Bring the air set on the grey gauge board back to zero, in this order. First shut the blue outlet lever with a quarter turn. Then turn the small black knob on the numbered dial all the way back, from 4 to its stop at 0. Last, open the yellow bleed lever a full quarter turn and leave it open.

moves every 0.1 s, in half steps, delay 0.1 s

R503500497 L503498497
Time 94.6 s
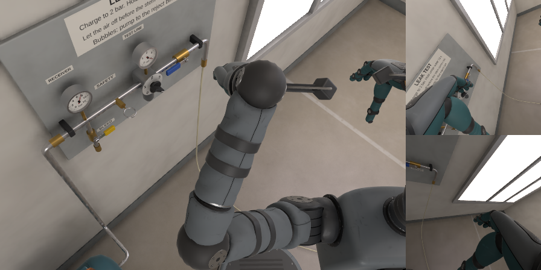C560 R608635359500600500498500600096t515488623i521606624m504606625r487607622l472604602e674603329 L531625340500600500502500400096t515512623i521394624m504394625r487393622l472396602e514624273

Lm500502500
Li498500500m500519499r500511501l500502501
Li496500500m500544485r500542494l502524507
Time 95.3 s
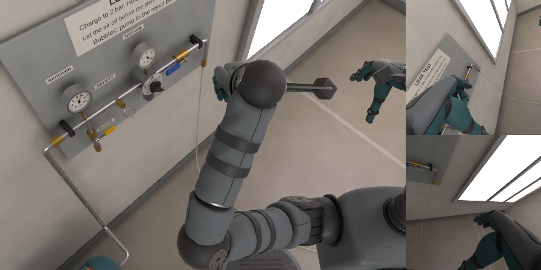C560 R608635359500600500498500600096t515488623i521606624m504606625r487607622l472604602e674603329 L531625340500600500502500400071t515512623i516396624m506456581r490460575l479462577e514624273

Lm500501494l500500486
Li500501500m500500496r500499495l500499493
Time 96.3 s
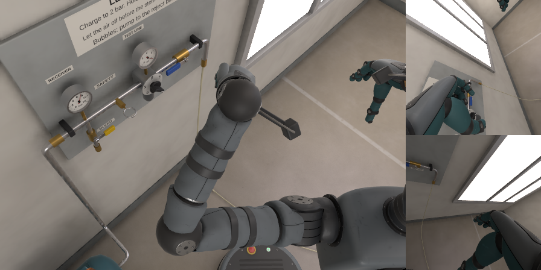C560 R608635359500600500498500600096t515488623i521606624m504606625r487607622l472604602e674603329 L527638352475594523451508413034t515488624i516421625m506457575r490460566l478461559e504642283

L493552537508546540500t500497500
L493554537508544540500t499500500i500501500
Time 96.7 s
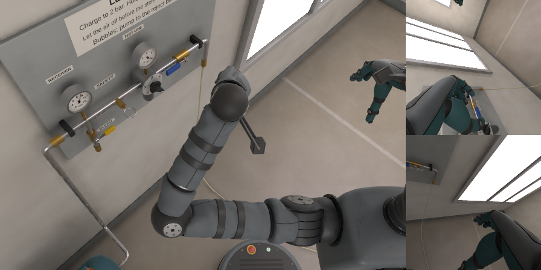C560 R608635359500600500498500600096t515488623i521606624m504606625r487607622l472604602e674603329 L524649362458582539424493435031t515486624i516423625m506456574r490460566l478461559e501654293

L491556541500540546500t501494500i500504500
L491556541498536547500t500501500i500496500m500500501r500500501
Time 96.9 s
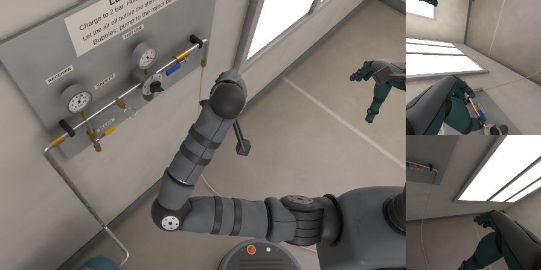C560 R608635359500600500498500600096t515488623i521606624m504606625r487607622l472604602e675603329 L522656367451574546417478448028t515484624i515425625m506457573r490460566l478461559e501658296

L489556543497534549500t500501500i500497500
L487554542497532551500e502468482
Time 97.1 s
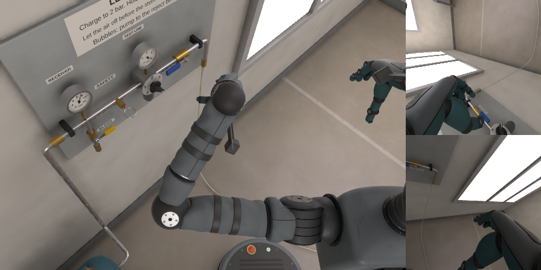C560 R608635359500600500498500600096t515488623i521606624m504606625r487607622l472604602e675603329 L521662372444565552417462459029t515484624i515423625m506457574r490460566l478461559e501657295

L484552543494530553500e505436478
L484552543494526553500e512416487
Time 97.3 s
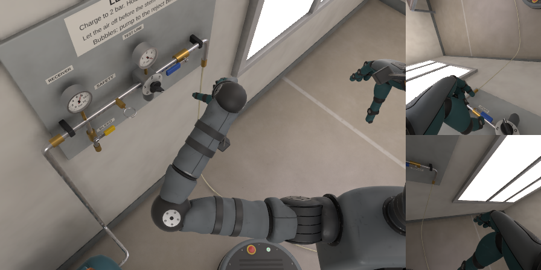C560 R608635359500600500498500600096t515488623i521606624m504606625r487607622l472604602e674603329 L518668377438555557423444470030t515485624i515422625m506457574r490460567l478461559e501650293

L484550543494524555500e520416510
L484546545491522556500e523424532
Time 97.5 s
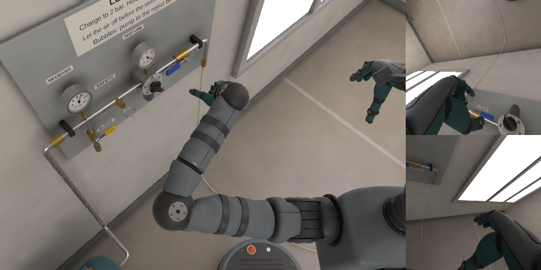C560 R608635358500600500498500600096t515488623i521606624m504606625r487607622l472604602e674603329 L516673383433543561434428478030t515485624i515422625m506457574r490460567l478461559e503640293

L481544547489520555500
L479544546489516557500
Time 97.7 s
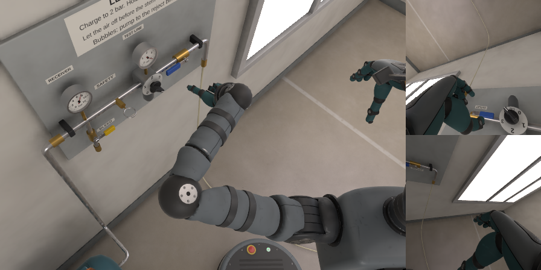C560 R608635359500600500498500600096t515488623i521606624m504606625r487607622l472604602e674603329 L513678388430531565449415487030t515485624i515422625m506457574r490460567l478461559e507632299

L478540543490512558500
L476534543490510558500
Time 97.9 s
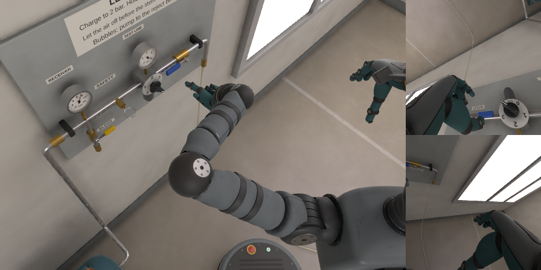C560 R608635359500600500498500600096t515488623i521606624m504606625r487607622l472604602e674603329 L510682393428518567469405493030t515485624i515422625m506457574r490460567l478461559e511627308

L479526540490506551500
L485518529492502539500
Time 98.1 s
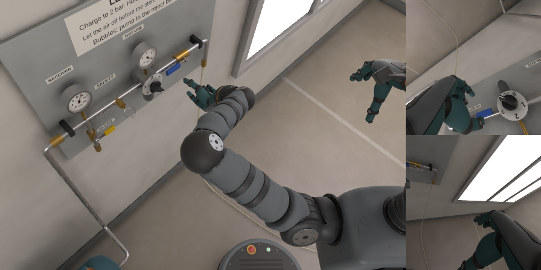C560 R608635359500600500498500600096t515488623i521606624m504606625r487607622l472604602e674603329 L507685398427507568489401498030t515485624i515422625m506457574r490460567l478461559e517624317

L491508516497502524500
hold
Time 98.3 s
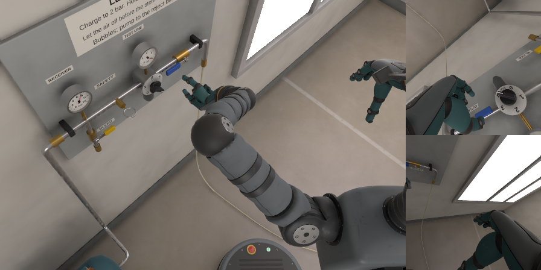C560 R608635359500600500498500600096t515488623i521606624m504606625r487607622l472604602e674603329 L506687401427501569500400500030t515485624i515422625m506457574r490460567l478461559e519624322

L501498496
hold
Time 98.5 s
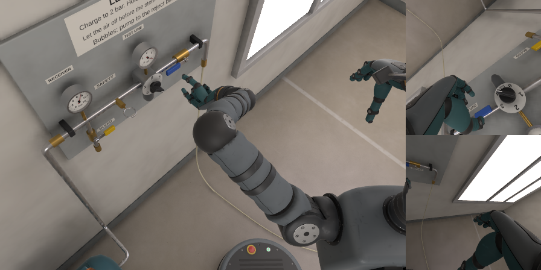C560 R608635359500600500498500600096t515488623i521606624m504606625r487607622l472604602e674603329 L506686400428500569500400500030t515485624i515422625m506457574r490460567l478461559e519624322

hold
hold
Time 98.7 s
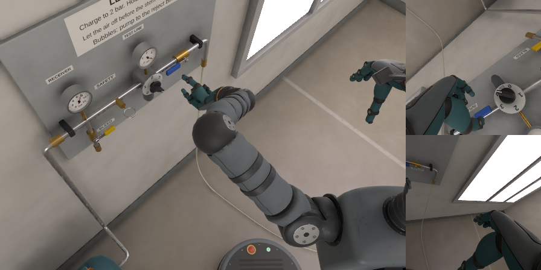C560 R608635358500600500498500600096t515488623i521606624m504606625r487607622l472604602e674603329 L506686400427500569500400500030t515485624i515422625m506457574r490460567l478461559e519624322

hold
L505496497
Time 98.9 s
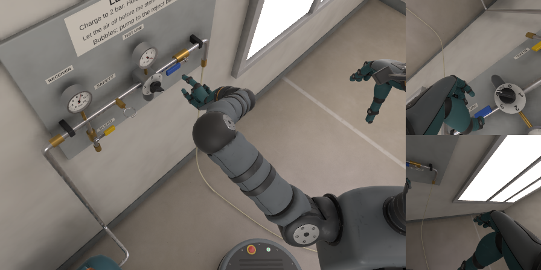C560 R608635359500600500498500600096t515488623i521606624m504606625r487607622l472604602e674603329 L506686401427500569500400500030t515485624i515422625m506457574r490460567l478461559e519624322

hold
hold
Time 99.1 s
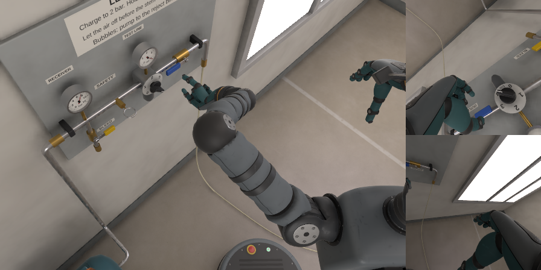C560 R608635359500600500498500600096t515488623i521606624m504606625r487607622l472604602e674603329 L506686400427500569500400500030t515485624i515422625m506457574r490460567l478461559e519624322

hold
L500498506
L497498518
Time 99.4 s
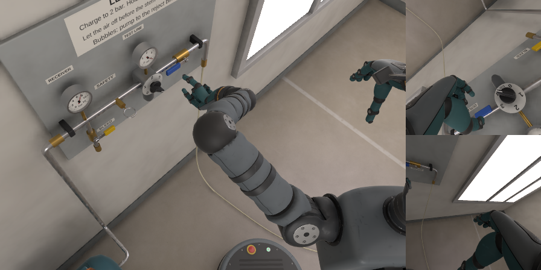C560 R608635359500600500498500600096t515488623i521606624m504606625r487607622l472604602e674603329 L506686401427500569500400500030t515485624i515422625m506457574r490460567l478461559e520624323

L490498526500502500500
L480498531500504500500
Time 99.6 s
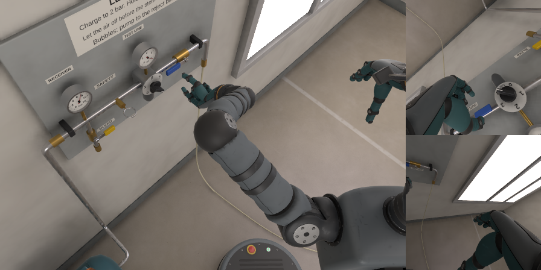C560 R608635359500600500498500600096t515488623i521606624m504606625r487607622l472604602e674603329 L505686403428500569500400500030t515485624i515422625m506457574r490460567l478461559e520624324

L467498538
L460496542
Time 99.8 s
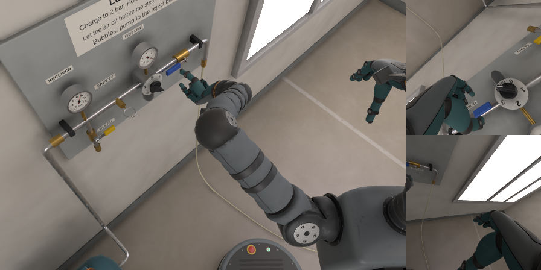C560 R608635359500600500498500600096t515488623i521606624m504606625r487607622l472604602e674603329 L502686408429500570500400500030t515485624i515422625m506457574r490460567l478461559e521625326

L468492530
L479488514
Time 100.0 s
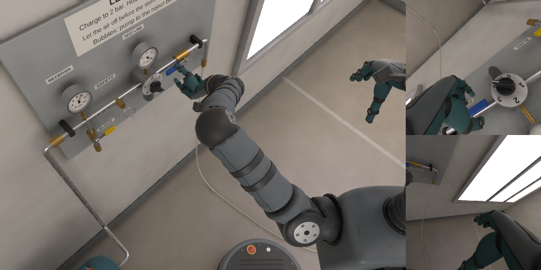C560 R608635359500600500498500600096t515488623i521606624m504606625r487607622l472604602e674603329 L497686412428500570500400500030t515485624i515422625m506457574r490460567l478461559e521626327

L487474502506500494500
L494462494514500488500
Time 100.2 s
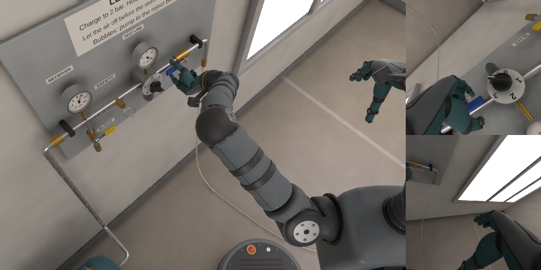C560 R608635359500600500498500600096t515488623i521606624m504606625r487607622l472604602e674603329 L495684414429501570499400500030t515485624i515422625m506457574r490460567l478461559e520626326

L496456492517500484500
L499450497517500484500
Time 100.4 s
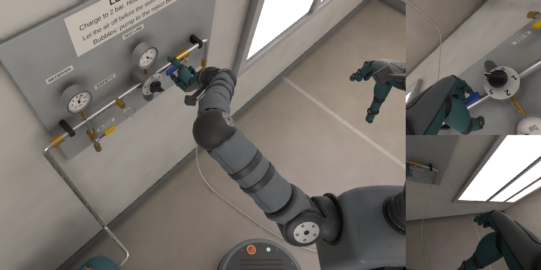C560 R608635359500600500498500600096t515488623i521606624m504606625r487607622l472604602e674603329 L494681413429501570493400494034t515485624i515415625m506457574r490460567l478461559e518626322

L504444499517500484500i500512500
L511440504519500487500i500522501
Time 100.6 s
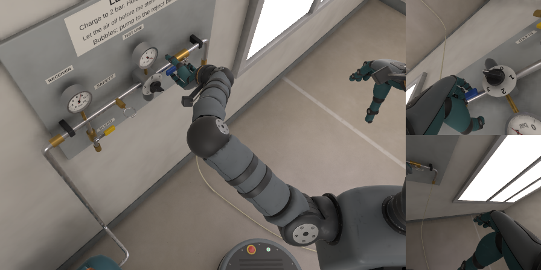C560 R607635359500600500498500600096t515488623i521606624m504606625r487607622l472604602e675603329 L493677413428502570486402488040t515485624i516403624m506457574r490460567l478461559e516626318

L520440508519502487500i499527500
L527444515521502486500i499530500
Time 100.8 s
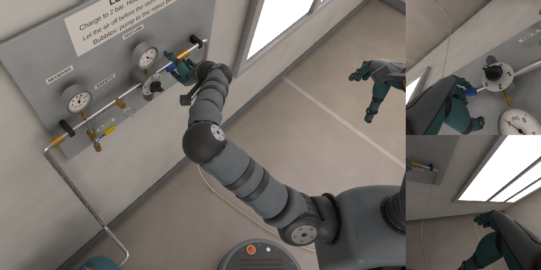C560 R607635358500600500498500600096t515488623i521606624m504606625r487607622l472604602e675603329 L494672413428502569481403483039t515485624i518405625m506457574r490460567l478461559e515625316

L530454520522502484500i499530498
L533460523520502483500i499528497
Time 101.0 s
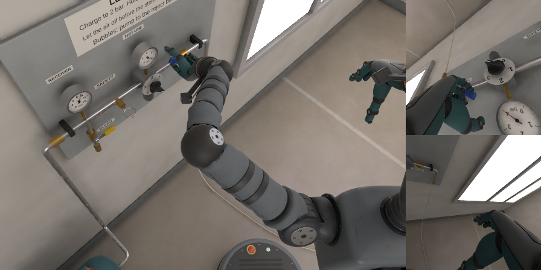C560 R608635358500600500498500600096t515488623i521606624m504606625r487607622l472604602e675603329 L495668414428501569476406477035t515485624i518413626m506457574r490460567l478461559e515625315

L535466523520502483500i498526496
L533474521522502484500i498521496
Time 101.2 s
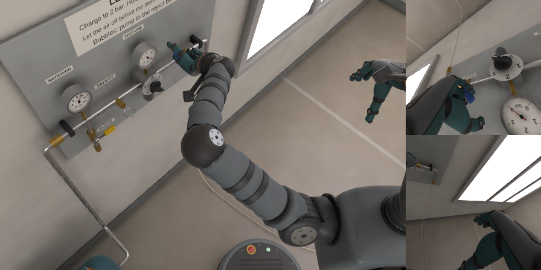C560 R608635359500600500498500600096t515488623i521606624m504606625r487607622l472604602e675603329 L497665416428502569471409471029t515485624i519425625m506457574r490460567l478461559e515625316

L530482518522504484500i497512497
R503500499 L529488515520504483500i497503499
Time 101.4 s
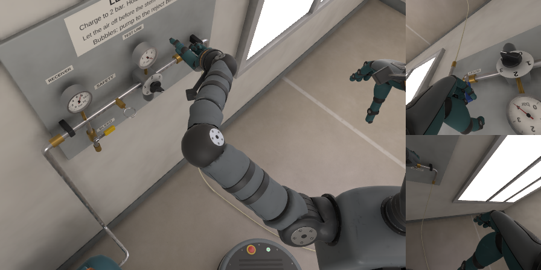C560 R608635358500600500498500600096t515488623i521606624m504606625r487607622l472604602e675603329 L500663418428501569466413465022t515485624i518438623m506457574r490460567l478461559e515626316

L525494514518502483500i496495501
L518504510515500484500i496488503
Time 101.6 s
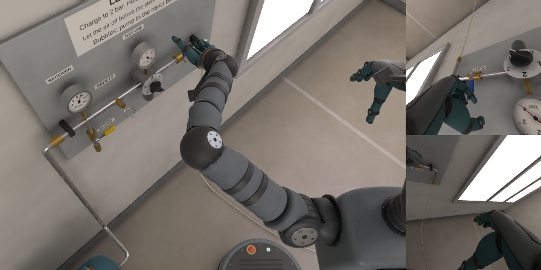C560 R608635358500600500498500600096t515488623i521606624m504606625r487607622l472604602e675603329 L503661420429500570460418459021t515485624i516441622m506456574r490460567l478461559e514627316

L506508502510500488500i497484503
Li497480504
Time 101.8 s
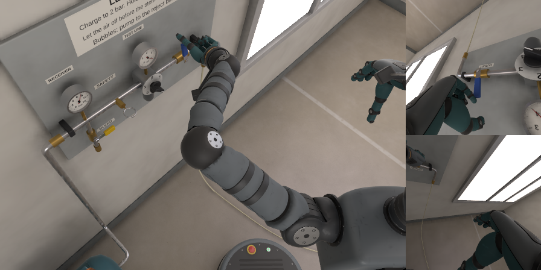C560 R609635359500600500498500600096t515488623i521606624m504606625r487607622l472604602e674603329 L504661421429499570456423454021t515485624i516441622m506456574r490460567l478461559e513628316

Li497476504
Li497474503
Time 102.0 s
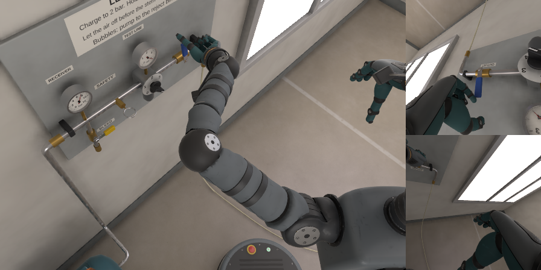C560 R608635358500600500498500600096t515488623i521606624m504606625r487607622l472604602e674603329 L504661421429499570455424453023t515485624i516438623m506456574r490460567l478461559e513628315

R505500504 Li498473501
Li498471501
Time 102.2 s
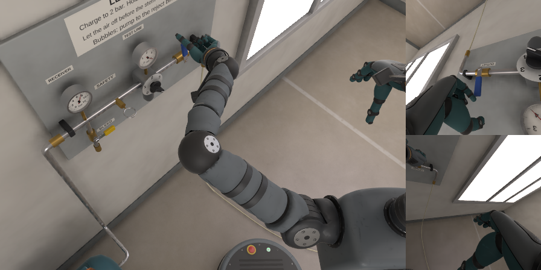C560 R608635358500600500498500600096t515488623i521606624m504606625r487607622l472604602e674603329 L504660420429499570455424453024t515485624i515435624m506456574r490460567l478461559e513628315

R504500501 Li499469500
L496520492i499467500
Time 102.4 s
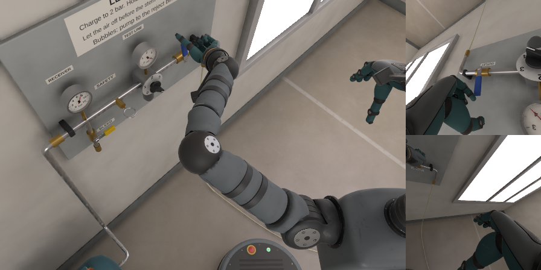C560 R608635358500600500498500600096t515488623i521606624m504606625r487607622l472604602e674603329 L504660420429499570455424453024t515485624i515434624m506456574r490460567l478461559e513628315

L486526477i499465499
L496534459i500467498e473530466
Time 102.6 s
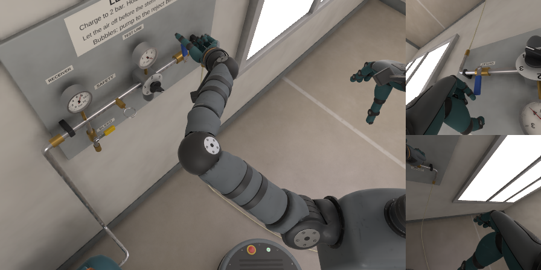C560 R608635358500600500498500600096t515488623i521606624m504606625r487607622l472604602e674603329 L503659419429498571455424452027t515485624i514428625m506456574r490460567l478461559e511629312

R500500500 L521540439i501469497e473532465
L523538438494498500500t500493500i501498501e476532463
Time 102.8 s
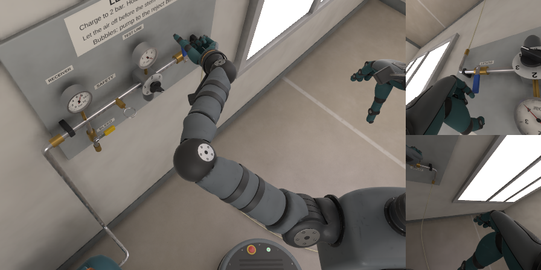C560 R608635359500600500498500600096t515488623i521606624m504606625r487607622l472604602e674603329 L504663415429500570454424453036t515485624i514410625m506456574r490460567l478461559e508634308

L511518451503504503500t500494500i501515501e476536461
L499524456508506502500t500494500i501516501
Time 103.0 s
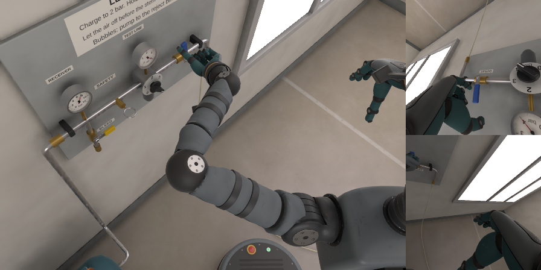C560 R607635359500600500498500600096t515488623i521606624m504606625r487607622l472604602e674603329 L506665409429499571454424454033t515482624i514410625m506456574r490460567l478461559e505638304

R506498494 L497524461508506500500t500496500i500509500
L497526463508506500500t500499500i500512500
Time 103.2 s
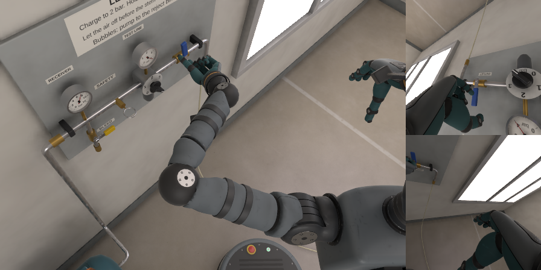C560 R608635359500600500498500600096t515488623i521606624m504606625r487607622l472604602e674603329 L505668405431496573454425452026t515478624i515418625m506456574r490460567l478461559e502647299

L496526467510506503500t500499500e489650467
L490530472510508503500t500499500e509654471
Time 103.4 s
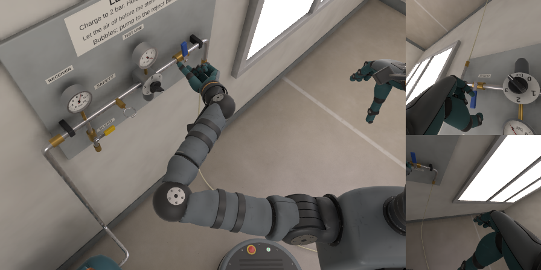C560 R608635358500600500498500600096t515488623i521606624m504606625r487607622l472604602e674603329 L505671401433494574452427451021t515477624i515426626m506457574r490460567l478461559e501664295

L480532469508506500500t500498500r500500499e520622462
L478530468510506501500t501491498i501508498m500500498r500500498l501499499
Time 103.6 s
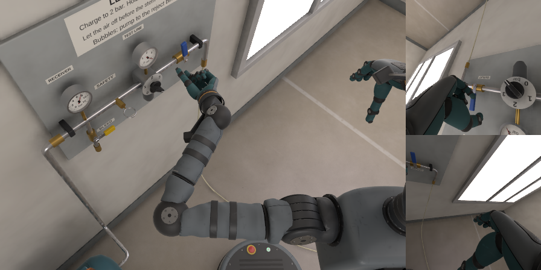C560 R608635359500600500498500600096t515488623i521606624m504606625r487607622l472604602e674603329 L503674399436491576451428450019t515477624i515429625m506457574r490460567l478461559e503678291

L478532468510508503500t500498500i500502500m500499500r500500499l501500500
L465546464512512502500t500502500i500499500m500500501e536566438
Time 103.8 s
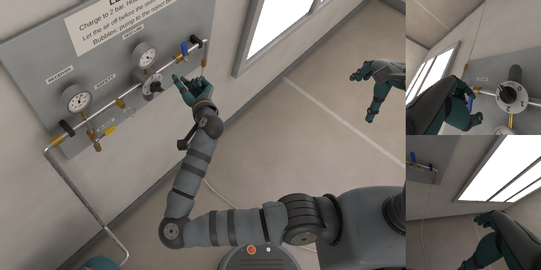C560 R608635359500600500498500600096t515488623i521606624m504606625r487607622l472604602e674603329 L501678395438487577450430449013t516472624i516433624m506457573r490460565l479461559e506686285

L447560461515514505500i499497501r500500501l500500501
L456542467489510528500
